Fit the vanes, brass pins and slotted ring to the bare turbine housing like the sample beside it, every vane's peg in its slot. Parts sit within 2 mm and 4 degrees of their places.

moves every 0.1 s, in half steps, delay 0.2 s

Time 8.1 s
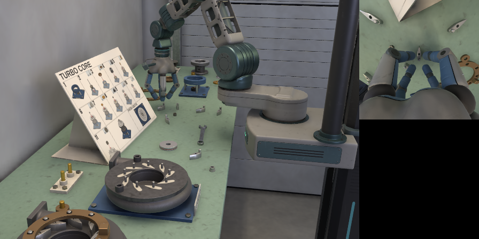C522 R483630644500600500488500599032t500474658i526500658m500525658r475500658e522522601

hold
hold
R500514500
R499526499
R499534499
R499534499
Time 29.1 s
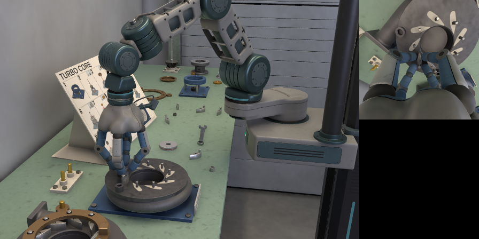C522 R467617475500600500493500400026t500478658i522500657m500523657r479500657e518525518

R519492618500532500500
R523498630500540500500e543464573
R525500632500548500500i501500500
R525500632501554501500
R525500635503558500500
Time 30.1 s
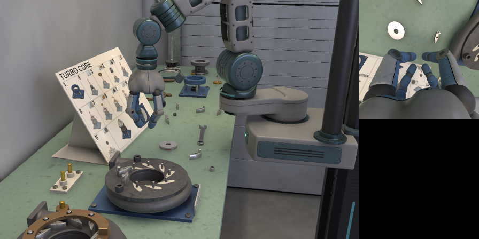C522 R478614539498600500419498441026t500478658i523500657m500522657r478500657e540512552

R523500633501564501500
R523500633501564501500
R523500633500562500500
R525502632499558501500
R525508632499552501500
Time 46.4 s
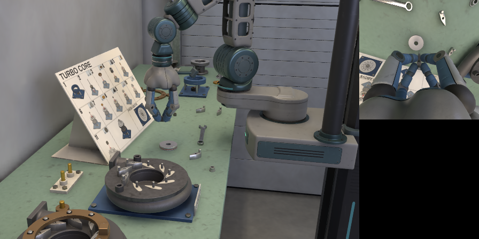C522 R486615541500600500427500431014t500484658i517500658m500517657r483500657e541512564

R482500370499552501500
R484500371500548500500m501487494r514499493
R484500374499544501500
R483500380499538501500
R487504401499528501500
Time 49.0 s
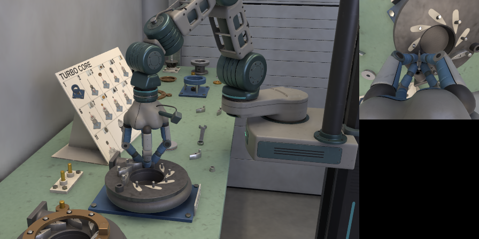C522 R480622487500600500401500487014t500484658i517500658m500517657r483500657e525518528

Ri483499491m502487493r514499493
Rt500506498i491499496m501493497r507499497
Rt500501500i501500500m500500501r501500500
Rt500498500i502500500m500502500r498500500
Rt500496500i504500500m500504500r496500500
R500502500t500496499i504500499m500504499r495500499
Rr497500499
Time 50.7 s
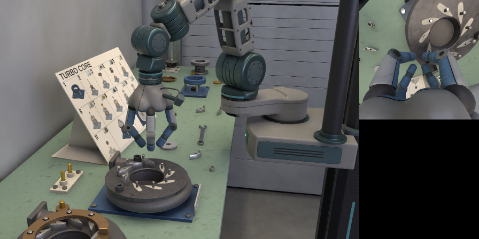C522 R484613501499600500400499498026t500478658i523500658m500522657r478500657e535513543

R538500625501542499500
R538500625501546499500
R534500612501544499500
R526500589501536499500
R520500570501528499500e535506533
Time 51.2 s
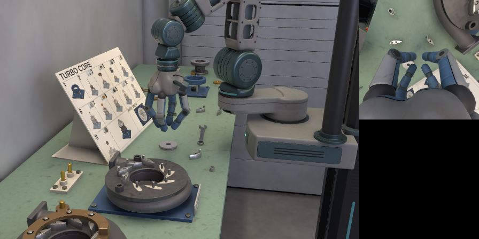C522 R493614531499600499405499531026t500478658i523500658m500522657r478500657e549512559

R519500565501526499500e523504550
R521500577501532499500e517502581
R527500588501538499500e520500598
R530500597500542500500e530500594
R532498608500546500500e541500580
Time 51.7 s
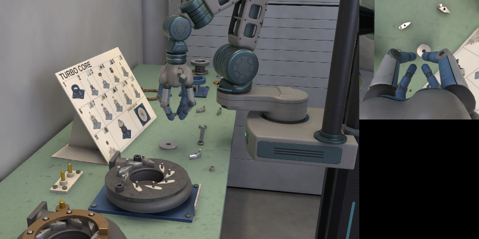C522 R499614554500600500420500560026t500478658i523500658m500522657r478500657e559514579

R535500619499550499500e550498566
R538500625499554499500e550496555
R539500626500554500500e546494547
R538500625501552499500e542494540
R538500625501550499500e535494533
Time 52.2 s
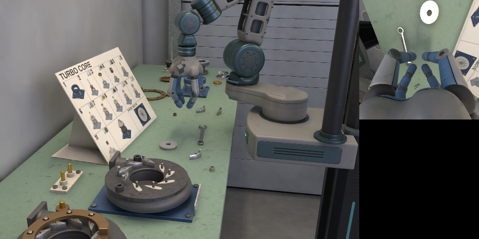C522 R507614581500600499450500587026t500478658i523500658m500522657r478500657e569513593

R538500625500546500500e529494530
R538502625501544501500e521496524
R538512625501542501500
R535526619501538499500
R530548602501532499500
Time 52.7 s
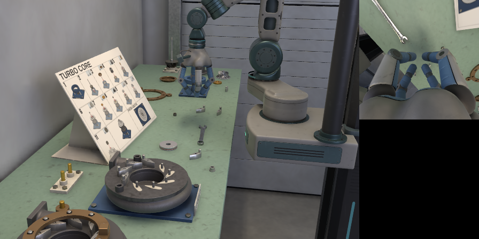C522 R516614614500600499492501600026t500478658i523500658m500522657r478500657e577512602

R524566580503526500500
R512566544501516501500
R504554516501508501500
R501530501
R501510499
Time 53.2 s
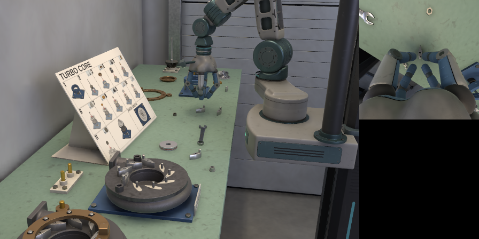C522 R523627637500600499519501598026t500478658i523500658m500522657r478500657e569513611

hold
hold
hold
hold
R499512499500502500500t500497500i503500500m500503500r497500500
R497526500
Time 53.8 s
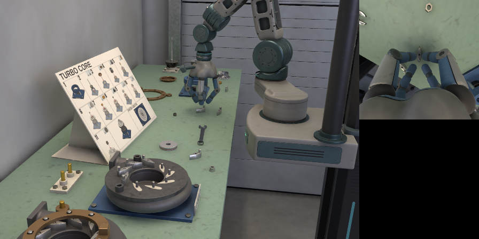C522 R523630638499600500520500598026t500478658i523500658m500522657r478500657e567514612

R497532500
R500532500
R501526499
R500518500
hold
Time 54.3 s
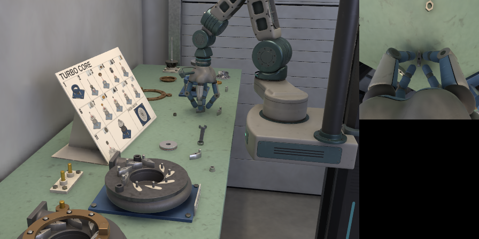C522 R523636638499600500521500598031t500475658i525500658m500525657r475500657e562515614

hold
hold
Rt500505500i495500500m500496500r504500500
hold
Rt500505500i495500500m500496500r504500500
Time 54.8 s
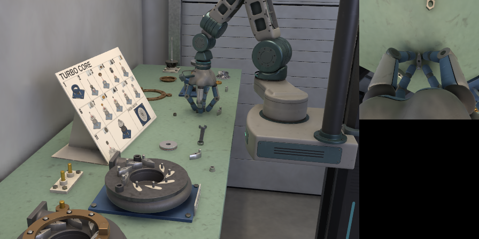C522 R523639638499600500521500598031t500475658i525500658m500525657r475500657e560516615

Rt500506500i495500500m500496500r504500500
Rt500505500i495500500m500496500r504500500
Rt500506500i495500500m500496500r504500500
Rt500500499i500500499m500501500r504500500
Rt500504498i494500497m500495498r504500498
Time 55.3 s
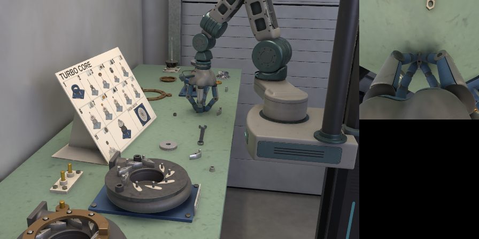C522 R523639638499600500521500598017t500483658i518500658m500519658r481500657e561516615

Rt500508496i488500494m500489495r509500495
Rt500511495i483500492m500484492r513500493
R500488500t500510495r513500493
R500464500
R499436487500496500500
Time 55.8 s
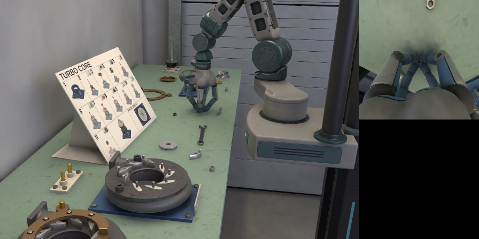C522 R523639638499600500521500598014t500485657i517500657m500518657r483500657e560516615

R492414466500490500500i485500492
R485414436500486500500
R477432408500482497500e550492460
R475454388500478497500e534498478
R472472379499476499500e519500490
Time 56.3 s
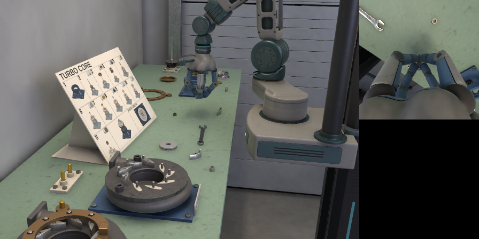C522 R521620628499600500513500599014t500485657i517500657m500518657r483500656e573512606

R472486374497472500500e499500496
R469494371499470499500
R469498371499470499500
R469500371497470500500
R472500371499468501500
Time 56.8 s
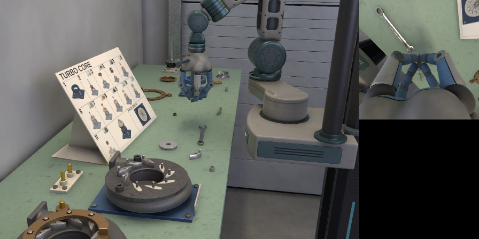C522 R514615596500600501489499599014t500485657i517500657m500518657r483500656e576512602

R472500374500466500500
R472500374499466499500
R471500372497468500500
R472500374499468501500
R471498375499468501500
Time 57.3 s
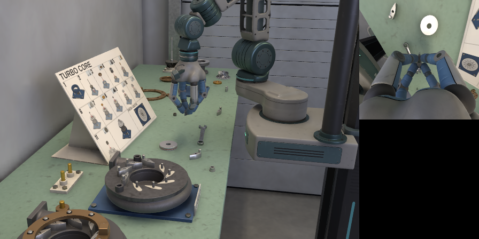C522 R507615563500600501461500592014t500485657i517500657m500518657r483500656e561512596

R471498375499468501500
R471500375499468501500
R472500374500470500500
R471500372499472499500
R471500375497474500500
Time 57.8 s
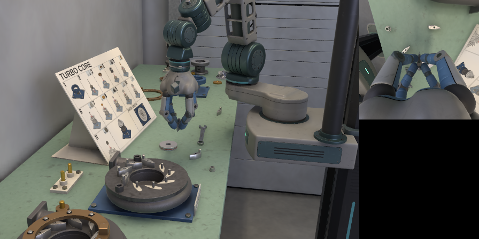C522 R500615529500600501436499577014t500485657i517500657m500518657r483500656e543514578

R471500375499476501500
R472498379499480501500
R473500384499482501500e463536416
R477504405499486501500
R487512438499492501500
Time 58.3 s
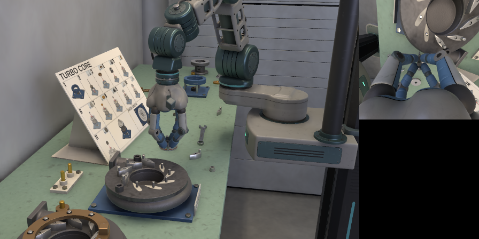C522 R492615496500600500421500561014t500485657i517500657m500518657r483500656e530519553

R492512466
hold
R500500500499500501500
hold
hold
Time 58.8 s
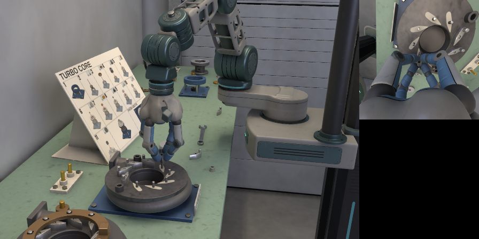C522 R490617484500600500418500557014t500485657i517500657m500518657r483500656e525525541

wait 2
R500504500500498500500
R500510500
R501512501
R501510501
R500512500
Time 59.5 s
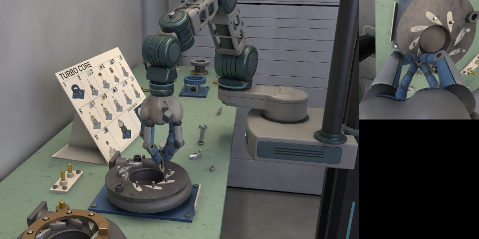C522 R490618484500600500417500556014t500485657i517500657m500518657r483500656e525525541

R500514500
R500518500
R500514500m501486492r512500494
R500508500m501486492
Rm501486493
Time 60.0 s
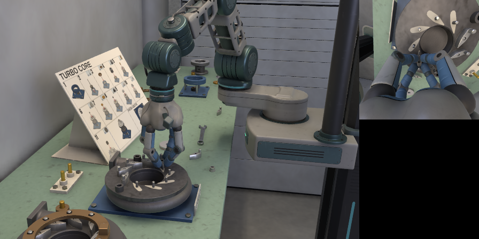C522 R490621484500600500417500556014t500485657i517500657m500518657r483500656e525526540

Rm501486493
Rm501486493
Rm501486493
Rm501486493
Rm501486493
Rt500505498i493500497m501493497r506500497
Rt500501500i501500500m500500499r500500501
Rt500498500i502500500m500502500r498500500
Rt500496500i504500500m500504500r496500500
hold
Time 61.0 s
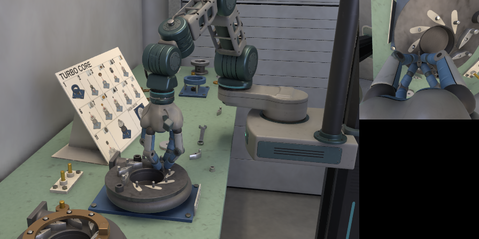C522 R490622484500600500417500556017t500484658i519500658m500519657r482500657e524526540

Rt500497500
Rr500500499
Rm500501500r501500500
R500484500m500502500r501500500
R500456500
R507446524500506500500t500499500m500499500r499500500
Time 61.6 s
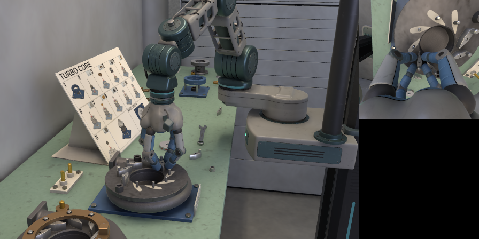C522 R490623484500600500417500556024t500479658i521500657m500522657r479500656e524526540

R519464565500516500500t500498500i501500500
R530484602500528500500m500499501r498500501
R536494621500536500500
R540498628501542499500
R540500631501546499500
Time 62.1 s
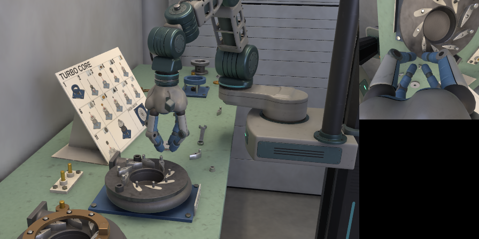C522 R494614499499600499426500568026t500478658i522500657m500522657r478500657e533518557

R540500631500550497500
R540500631500554497500
R538500631501558499500
R539500629501560499500
R539500629501562499500
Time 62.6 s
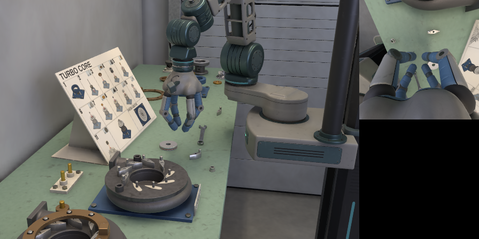C522 R503614530499600499458500591026t500477658i522500657m500522658r478500658e545513578

R539500629501564499500
R538500631501566499500
R538500631501568499500
R539500629501570499500e584498532
R539500629501572499500e577496520
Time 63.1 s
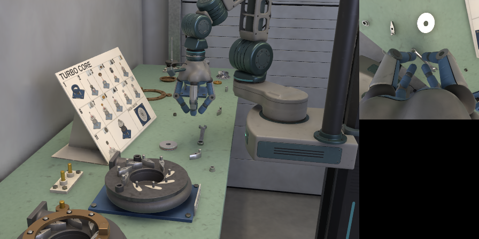C522 R514614568500600499521501598026t500477658i522500657m500522658r478500658e571512601

R540500631501572499500e569498508
R539500629501572499500e557500501
R539500629500572500500
R539500629501572501500
R538500631503572500500
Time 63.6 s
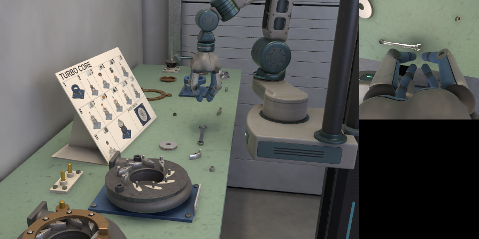C522 R523614599500600499572500569026t500477658i522500657m500522658r478500658e585512604

R538500631501572499500
R538502631501570499500
R538502631501568499500
R538500631503566500500
R538500631503566500500e484510549
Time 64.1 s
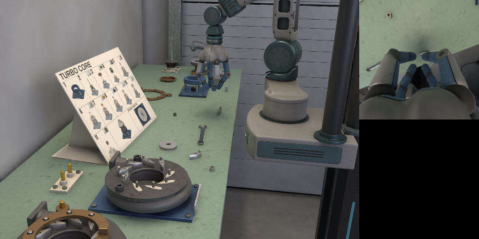C522 R534614637500600499600500504026t500477658i522500657m500522658r478500658e587512606

R538500631503564500500e484514561
R538500631501560499500e482518565
R535500631501558499500
R535500631503554500500
R535506631503550500500
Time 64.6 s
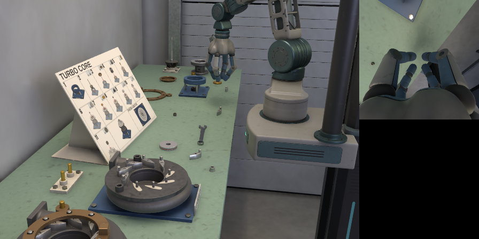C522 R544614672500600499586499448026t500477658i522500657m500522658r478500658e582516623

R536514629503548500500
R532532619503542500500
R525556604503536500500
R514568572501528499500e491558565
R504568535501518499500
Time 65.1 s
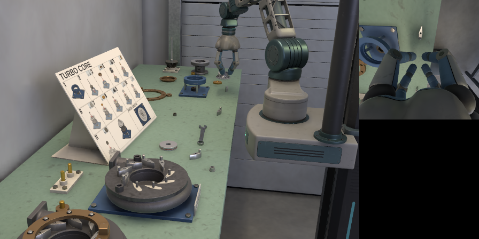C522 R554619704500600499555499417026t500477658i522500657m500522658r478500658e577528644

R498548510503508500500
R494522500
hold
hold
hold
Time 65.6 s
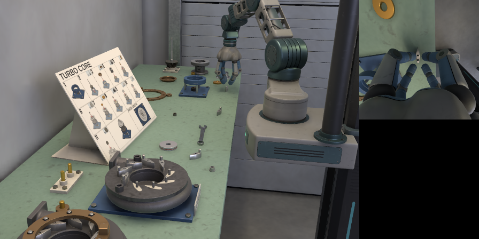C522 R556631712500600499545499411026t500477658i522500657m500522658r478500658e577534650

hold
hold
R497512500500498500500t500497500i503500500m500503500r497500500
R496524499500494500500
R496532499
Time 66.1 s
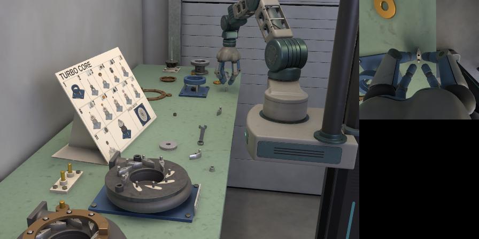C522 R555631712500600500545500411026t500477658i522500657m500522658r477500658e576534650

R499530499
R500524500
R500516500
R500510500
hold
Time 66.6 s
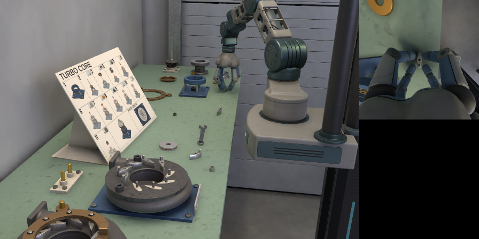C522 R555638711500600500547500412032t500474658i525500658m500525658r475500658e575537652

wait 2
Rt500505500i495500500m500494500r505500500
hold
Rt500505500i495500500m500494500r505500500
Rt500505500i495500500m500494500r505500500
Rt500505500i495500500m500494500r505500500
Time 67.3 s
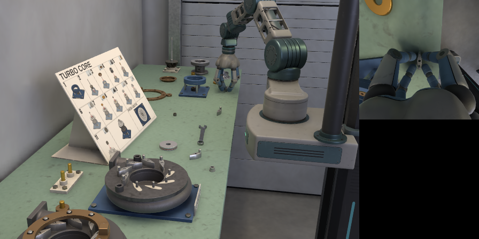C522 R555639712500600500547500412024t500478658i522500658m500521658r478500658e575537653

Rt500506500i495500500m500494500r505500500
Rt500503498i495500497m500495497r505500497
Rt500506496i490500494m500489493r511500494
Rt500510494i485500491m500484490r516500491
Ri485500492
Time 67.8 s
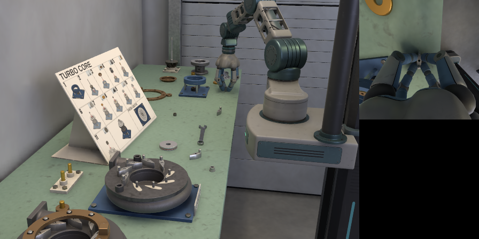C522 R555639712500600500547500412016t500482659i518500658m500517659r481500658e575537653

R500494500
R500474500
R499448496500498500500
R493422476500488500500
R487410452500480500500
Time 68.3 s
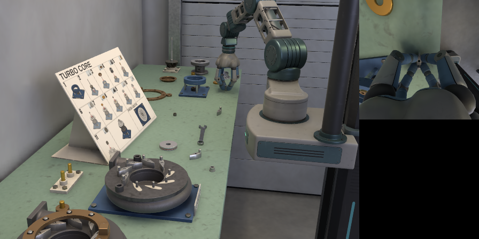C522 R555635712500600500547500412014t500483657i517500657m500516657r482500657e576535651

R479418420500474500500e517442425
R473438395500470500500
R471458381499466499500
R467474374499462499500
R465486372497460500500
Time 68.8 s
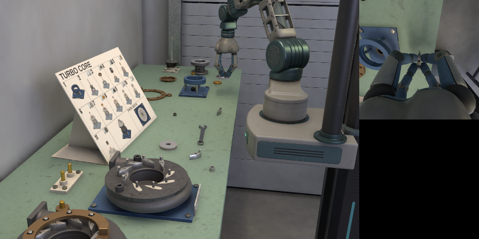C522 R550616693499600501565501424014t500483657i517500657m500516657r482500657e579520631

R467492371497458500500
R467498371497456500500e526480433
R464500371497454500500e529486441
R467500371497452500500
R465500369497450500500
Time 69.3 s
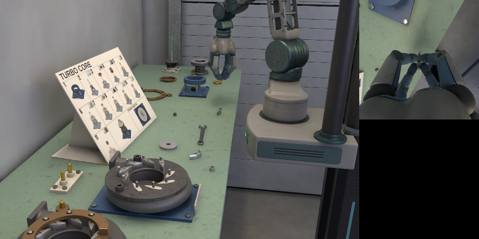C522 R543613663500600501586501449014t500483657i517500657m500516657r482500657e584514614

R465500369499448499500
R467500371499448499500
R465500372497446500500
R465500372497446500500e507500504
R465500369497446500500e491498511
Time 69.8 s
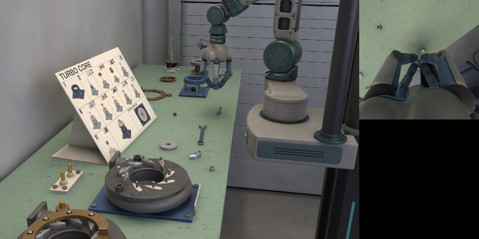C522 R534613629500600501600500492014t500483657i517500657m500516657r482500657e591512602

R467500368499444501500e476498507
R462502369499444501500
R465502369497444500500
R465500369497444500500
R465500369499446499500
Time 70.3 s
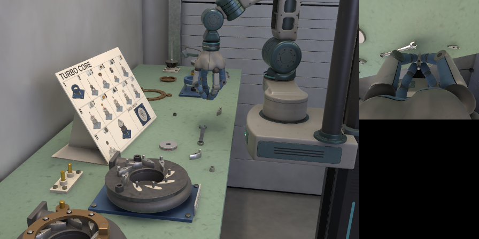C522 R526613596499600501591500540014t500483657i517500657m500516657r482500657e588512604

R467500371500448500500
R465500372499448501500m500486493
R465500372497448500500
R467500371497448500500
R465500372499450501500
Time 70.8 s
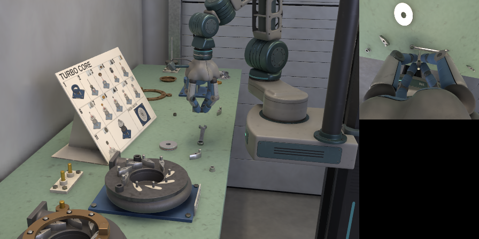C522 R517613562500600501561499579014t500483657i517500657m500516657r482500657e568512598

R467498374500454500500
R467498374500456500500
R467500374499456501500
R467500374497458500500
R467500374497462500500
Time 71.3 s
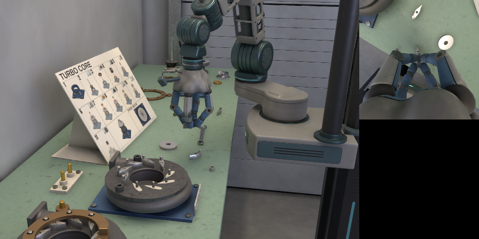C522 R509613528500600501521499598014t500483657i517500657m500516657r482500657e548515578

R465500372499466501500e451538406
R467502374499468501500
R468502381499470501500
R469506391499476501500
R479514420499484501500
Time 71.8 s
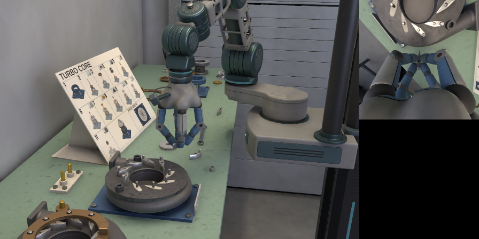C522 R501613494500600501487499599014t500483657i517500657m500516657r482500657e533524553

R488520453499490501500
R493514482
hold
Ri486499493r516499491
hold
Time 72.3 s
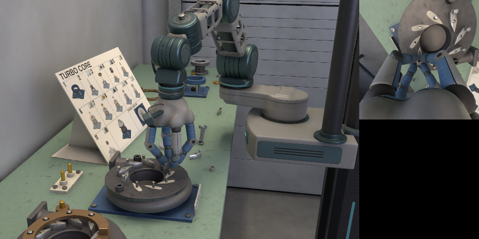C522 R496617476500600501473499596014t500483657i517500657m500516657r482500657e527531537

hold
hold
R499506504500494500500
R498512507500488500500
R500512506
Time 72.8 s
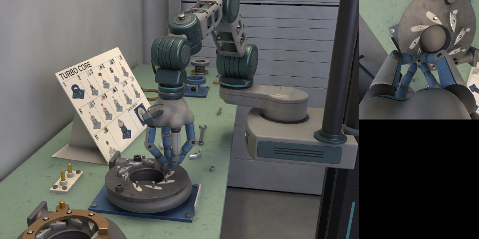C522 R496617476500600500472500596014t500483657i517500657m500516657r483500657e527531537

R501510501
R500512500
R500514500
R500516503
R500514503
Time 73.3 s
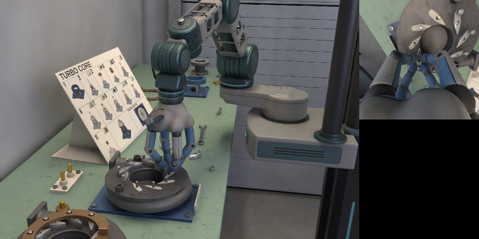C522 R496620476500600500468500595014t500483657i517500657m500516657r483500657e527531537

R500510503
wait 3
Rt500504498i493500497m500493497r508500496
Rt500499500i501500500m500501500r499500500
Rt500498500i502500500m500502500r498500500
Rt500496500i504500500m500504500r496500500
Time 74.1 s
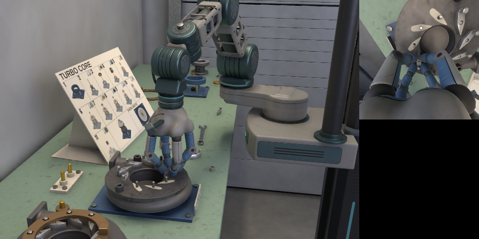C522 R496623476500600500468500595015t500483657i518500657m500516657r482500657e526532537

hold
R500500500i502500500
Rm500502500r500500499
Rm500502500r501500500
R500484500
R500456500
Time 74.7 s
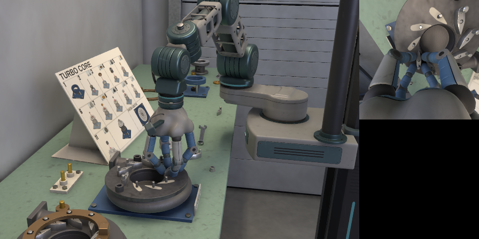C522 R496623477500600500468500595022t500478657i522500657m500519657r478500657e526532537

R507446518500502500500m500502500
R519462554500508500500r499500500
R530484588500516500500
R538494611500522500500i501500500
R542498618500528500500
